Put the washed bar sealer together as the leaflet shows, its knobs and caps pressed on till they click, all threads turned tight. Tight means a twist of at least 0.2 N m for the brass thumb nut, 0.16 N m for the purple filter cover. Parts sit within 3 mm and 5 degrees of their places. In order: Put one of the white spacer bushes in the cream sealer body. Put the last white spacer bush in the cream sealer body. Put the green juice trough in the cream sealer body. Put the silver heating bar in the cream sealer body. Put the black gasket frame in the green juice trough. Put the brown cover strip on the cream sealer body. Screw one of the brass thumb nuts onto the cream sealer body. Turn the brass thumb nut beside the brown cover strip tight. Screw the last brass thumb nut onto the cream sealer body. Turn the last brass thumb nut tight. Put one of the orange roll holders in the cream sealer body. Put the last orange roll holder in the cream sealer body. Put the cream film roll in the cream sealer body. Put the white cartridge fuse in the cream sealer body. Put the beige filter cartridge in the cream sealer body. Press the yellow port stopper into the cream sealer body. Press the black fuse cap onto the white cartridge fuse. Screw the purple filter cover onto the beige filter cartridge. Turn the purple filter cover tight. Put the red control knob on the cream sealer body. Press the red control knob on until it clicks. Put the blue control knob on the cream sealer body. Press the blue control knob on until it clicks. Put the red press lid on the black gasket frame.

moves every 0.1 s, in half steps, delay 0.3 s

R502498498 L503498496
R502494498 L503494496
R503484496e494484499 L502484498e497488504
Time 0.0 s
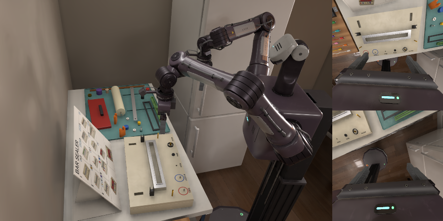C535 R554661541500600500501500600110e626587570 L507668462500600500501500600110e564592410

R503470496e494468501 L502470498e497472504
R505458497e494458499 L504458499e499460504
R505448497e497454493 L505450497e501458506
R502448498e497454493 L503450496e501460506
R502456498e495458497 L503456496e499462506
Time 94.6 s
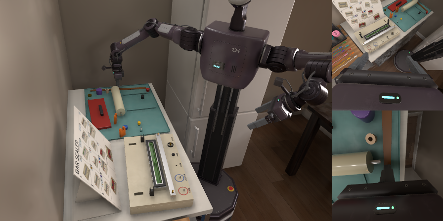C535 R429734647500600501472500596000e490621636 L590639441441574532548500588110e686591475

hold
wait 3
R502474500
R504452501
R513450505
R524462505
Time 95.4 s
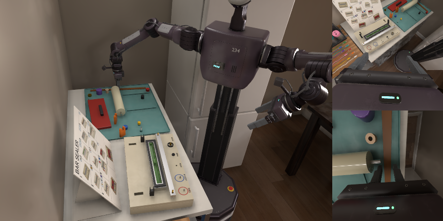C535 R429734648500600501472500596031e490621636 L590639441441574532548500588110e686591475

R543478509498504500500
R564492515498506500500
R586506519500506502500
R598514520500506502500
R590518518500506500500
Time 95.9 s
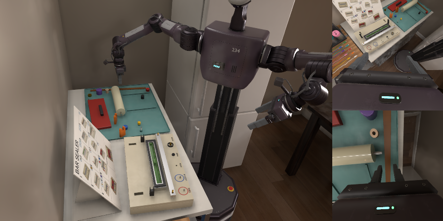C535 R434724648500600500473500596031e497615642 L590640441441574532548500588110e686591475

R569518514500506500500
R544520507
R524520505498502500500
R510518502
R505512503
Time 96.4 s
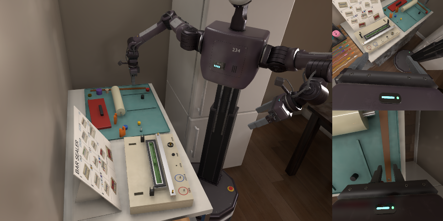C535 R457728653500600500479499598031e515612650 L590639441441574532548500588110e686591475

hold
hold
hold
hold
hold
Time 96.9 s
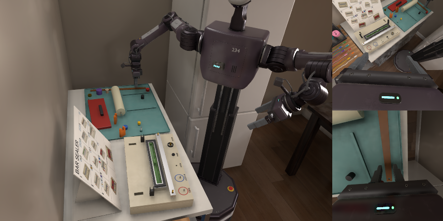C535 R460732654500600500480500598031e517614651 L590640441441574532548500588110e686591475

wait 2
R478500498
R451504490
R429506486
R421508486
R425510485
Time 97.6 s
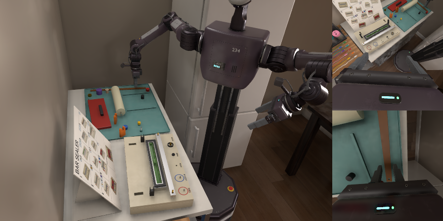C535 R458732654500600500480500598031e515614651 L590639441441574532548500588110e686591475

R439514488502500500500
R465518493
R484520497
R496512501
hold
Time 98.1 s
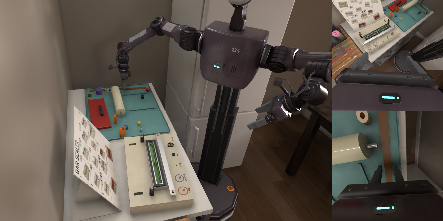C535 R438735649500600500480500598031e498620642 L590640441441574533548500588110e686591475

hold
hold
R504498501500500500484
hold
hold
hold
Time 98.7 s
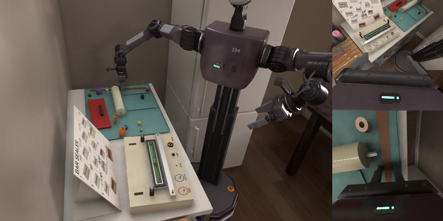C535 R436738649500600500480500598031e495623640 L590639441441574532548500588110e686591475

hold
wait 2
R502500500500500500492
R502484500
R502456500
R502436500
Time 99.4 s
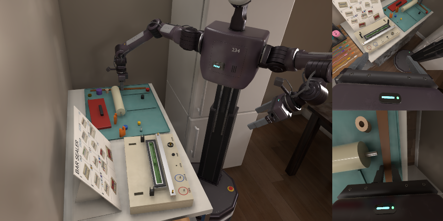C535 R436738649500600500480500598021e495623640 L590639441441574532548500588110e686591475

R504428501
R504434499e519474516
R507448493500498500500
R511462478500494500500
R518472461500490500500
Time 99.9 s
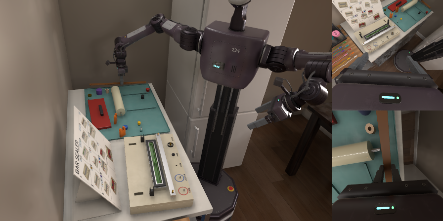C535 R436724649500600501480499598021e498616643 L590639441441574532548500588110e686591475

R526478442500486500500
R536484424498480500500
R543488407498476500500
R546488395500474500500
R549488389500474500500e502502500
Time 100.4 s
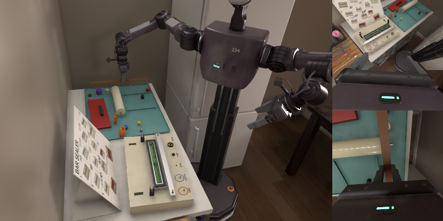C535 R440716638500600501471499596021e504611646 L590639441441574532548500588110e686591475

R550490386498472500500e493506496
R550490386498470500500e483506493
R550490386500472500500e470508486
R552492386500472500500
R550492386498470500500
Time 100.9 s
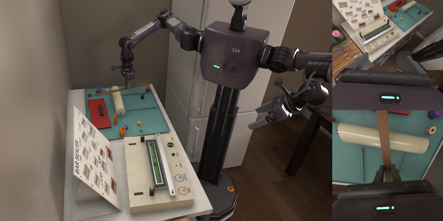C535 R453713608500600501447499585021e506610647 L590639441441574532548500588110e686591475

R550492386498472500500
R550492386500472498500
R550494386500470498500
R550494386498472500500
R552492386498472500500
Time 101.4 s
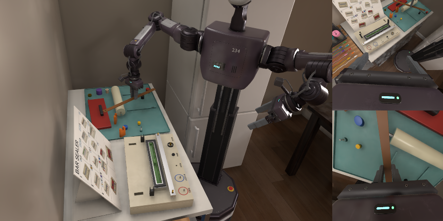C535 R466711575500600500426499567021e494612639 L590640441441574532548500588110e686591475

R552492386500470500500
R550494386500472500500
R550496386498472500500e447512367
R550494386498470500500e462504362
R550494386498470502500
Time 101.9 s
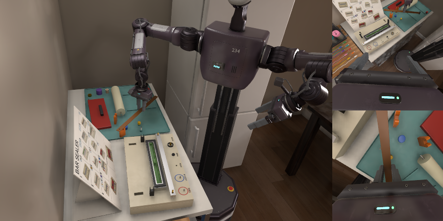C535 R480709543500600501410500544021e473616615 L590639441441574532548500588110e686591475

R552496386498472500500
R552496386500472500500e504488358 Le496500497
R552494386500470500500e519468355 Le496500497
R550494386498470500500e533476368
R549496389498472500500e542486380
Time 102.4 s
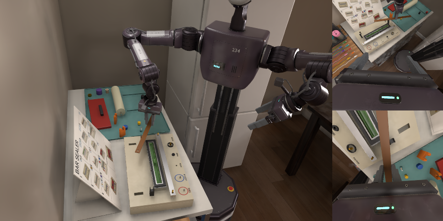C535 R493709511500600501402500518021e464618578 L590640441441574532548500588110e687591475

R546498395498474500500e553480386
R539498408498478500500e554484405
R531500427498482502500e547496428
R525504448498486500500
R515512466498490500500
